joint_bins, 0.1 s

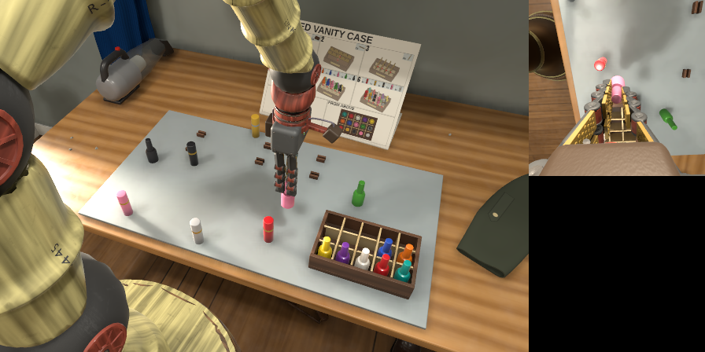R joints 2 3 54 88 1 35 -99, 528 -15 182, 0 1 -100, 100 10 0, 14. Torso joints 312. Base. Camera -22 -247 820, 61 32 -72, 45 -89 -1

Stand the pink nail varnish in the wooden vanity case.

138 130 127 126 128 129 118 0 128 128 128 128
